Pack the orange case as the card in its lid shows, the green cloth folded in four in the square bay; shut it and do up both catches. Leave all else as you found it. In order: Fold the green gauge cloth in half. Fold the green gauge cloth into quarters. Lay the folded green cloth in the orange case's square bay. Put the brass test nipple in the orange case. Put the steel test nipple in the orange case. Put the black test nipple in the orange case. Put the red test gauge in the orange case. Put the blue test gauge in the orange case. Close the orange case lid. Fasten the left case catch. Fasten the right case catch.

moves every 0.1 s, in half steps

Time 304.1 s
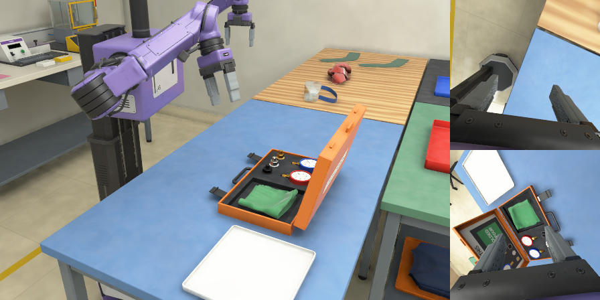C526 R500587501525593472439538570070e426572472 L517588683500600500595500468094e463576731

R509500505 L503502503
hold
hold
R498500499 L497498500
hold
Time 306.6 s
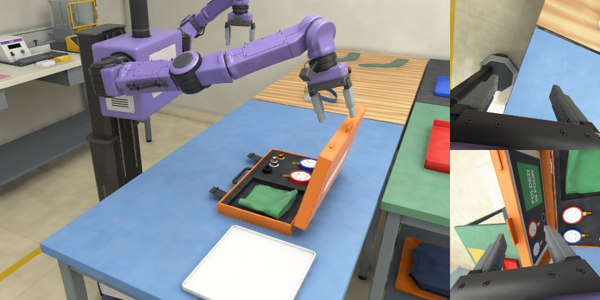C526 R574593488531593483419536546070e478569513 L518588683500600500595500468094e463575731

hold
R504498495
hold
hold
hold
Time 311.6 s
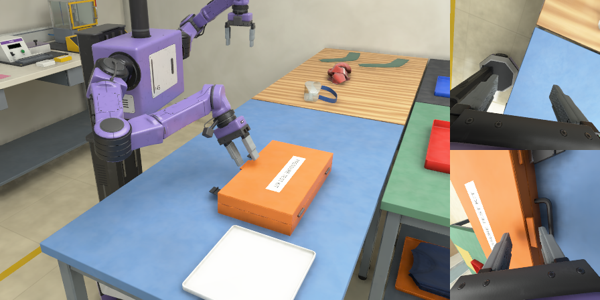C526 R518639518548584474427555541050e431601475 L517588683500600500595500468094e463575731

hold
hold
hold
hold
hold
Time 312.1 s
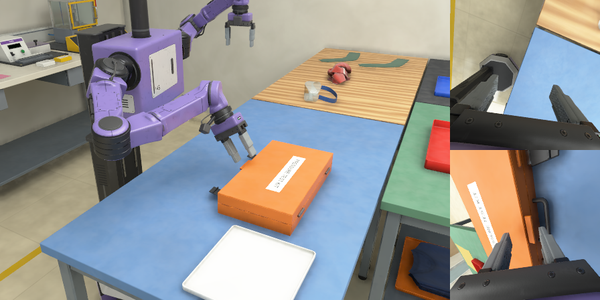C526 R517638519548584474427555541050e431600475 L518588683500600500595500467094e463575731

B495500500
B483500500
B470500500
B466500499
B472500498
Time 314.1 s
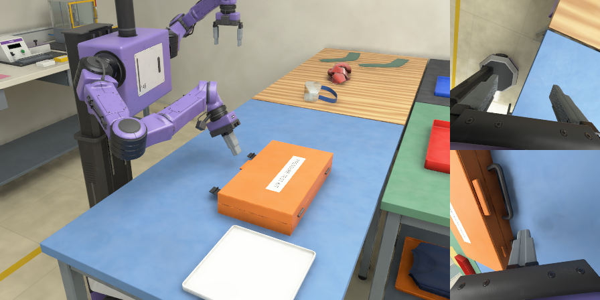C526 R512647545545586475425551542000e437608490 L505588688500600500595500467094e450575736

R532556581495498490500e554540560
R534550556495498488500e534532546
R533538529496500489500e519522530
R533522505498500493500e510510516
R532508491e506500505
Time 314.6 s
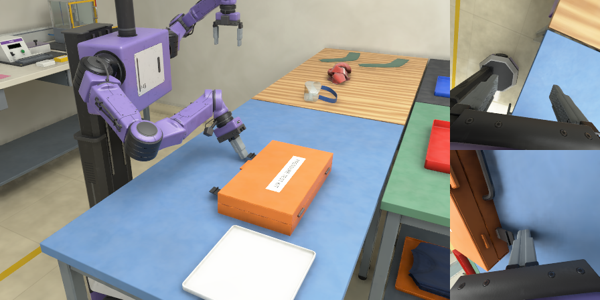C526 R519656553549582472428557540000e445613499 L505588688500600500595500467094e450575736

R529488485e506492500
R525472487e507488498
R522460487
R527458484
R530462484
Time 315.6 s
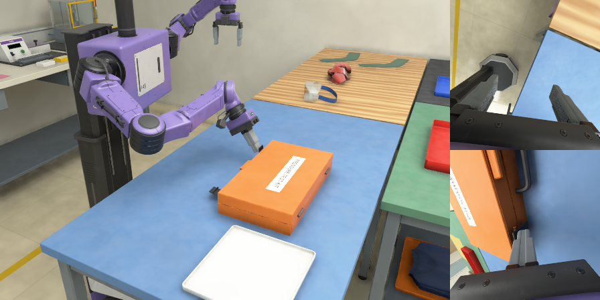C526 R529646548550582472428557540000e448608499 L505588688500600500595500467094e450575736

hold
R505498497
hold
hold
R487494497503500505500
R468488491507500514500
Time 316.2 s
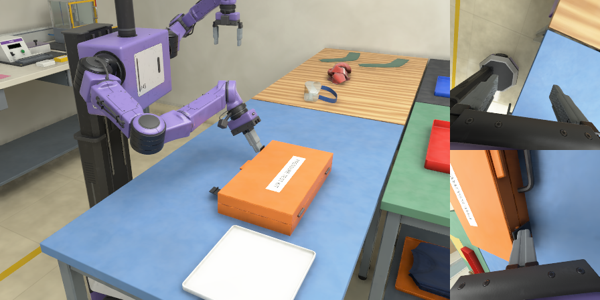C526 R530646547549583473427556540000e448608499 L505588688500600500595500467094e450575736

R443486471512500523500
R426488448516500530500e451482449
R414492422519500536500e430478437
R411498404521500537500e415478434
R412500391518500531500e403476434
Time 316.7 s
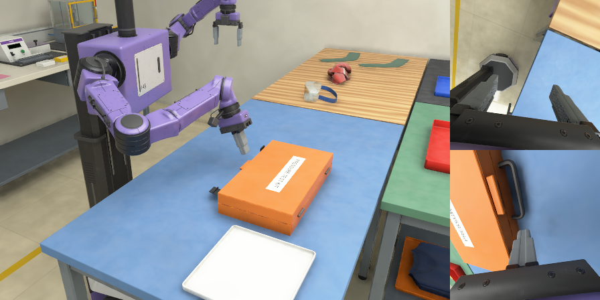C526 R516644537532593482419537545000e438604489 L505588688500600500595500467094e450575736

R413504387512500523500e391478437
R409508389503500505500e371478441
R405512390494500489500e350468446
R404522395486502477500e332460455
R407532400482502469500e325446469
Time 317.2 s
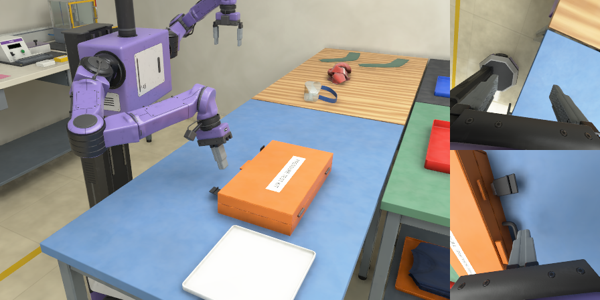C526 R498646515530594484418534546000e412599478 L505588688500600500595500467094e450575736

R424544410479500466500
R445550423479498466500
R472546444484498473500
R493538459489498482500
R514524472
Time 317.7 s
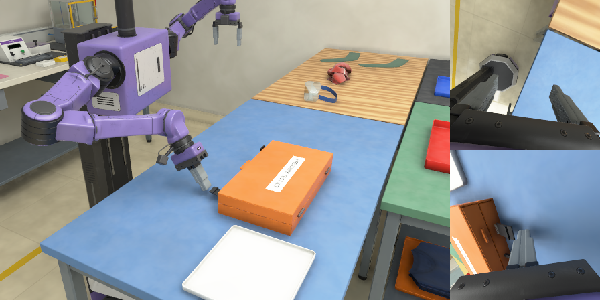C526 R488654501549583473427556540000e389590476 L505588688500600500595500467094e450575736

R527508475
R526488483
R523472486
R522460487
R529458485
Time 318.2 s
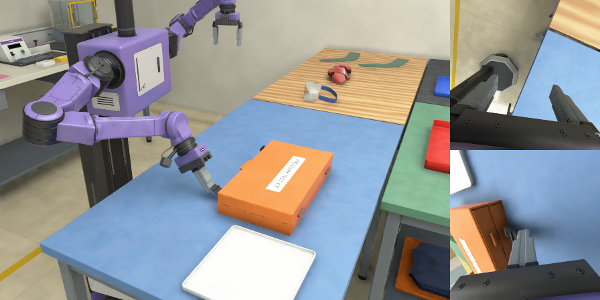C526 R492652497550582472428557539000e391591476 L504588688500600500595500467094e450575736

R532464485
R533468484
R527476484
R526482485
R520490489
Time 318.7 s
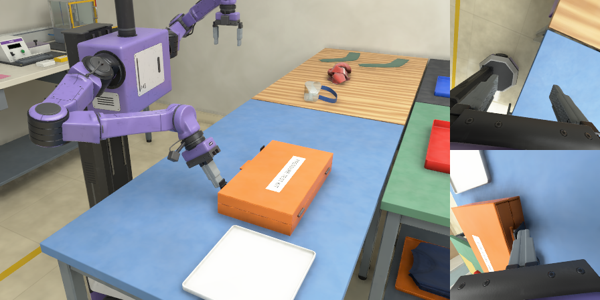C526 R498646494550582472428557539000e394592476 L505588688500600500595500467094e450575736

R519494490
hold
R505498497
hold
hold
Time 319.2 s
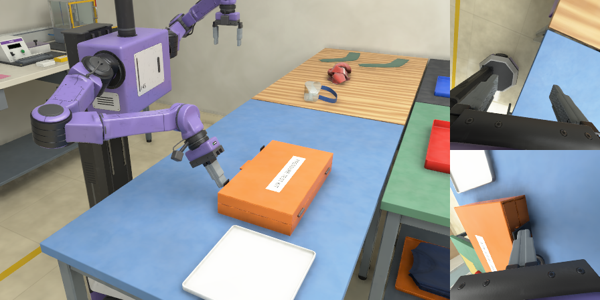C526 R500646493550582472428557540000e396592476 L505588688500600500595500467094e450575736

R488480505502500501500
R473460513503500505540
R462428520508500512540
R458404524511500520540
R460388521515500526540
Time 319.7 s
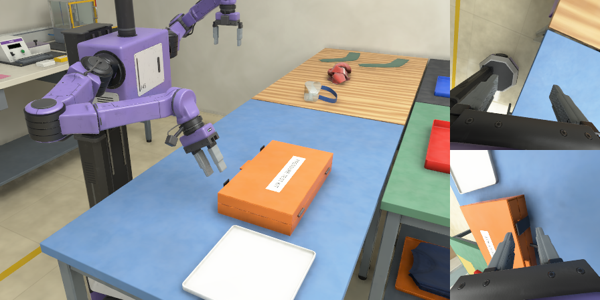C526 R494634495544587476424550542054e393589475 L505588688500600500595500467094e450575736

R467384519515500529540
R474398515513500527525
R481418513510498522500
R488448508507498514500
hold
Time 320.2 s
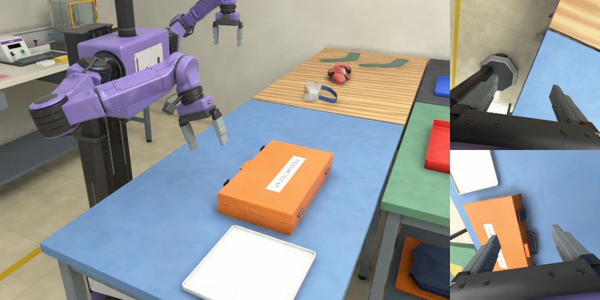C526 R490617498531594483418535545093e398585475 L505588688500600500595500467094e450575736

R496490502
R497498500502500501500
hold
R500500500
hold
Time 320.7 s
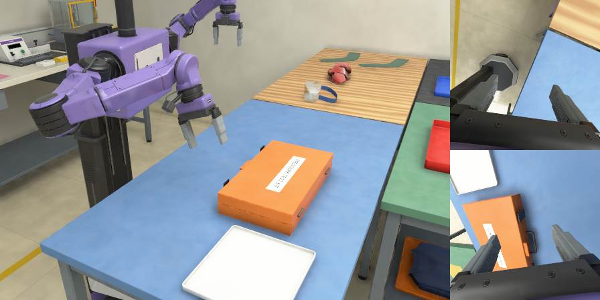C526 R490617498530594484417534545093e398585475 L505588688500600500595500467094e450575736

hold
hold
hold
hold
hold
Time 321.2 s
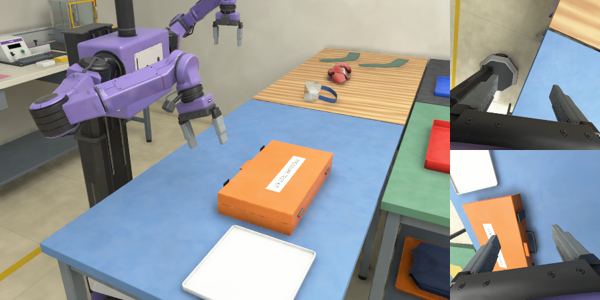C526 R490617498530594484417534545093e398585475 L505588688500600500595500467094e450575736

done
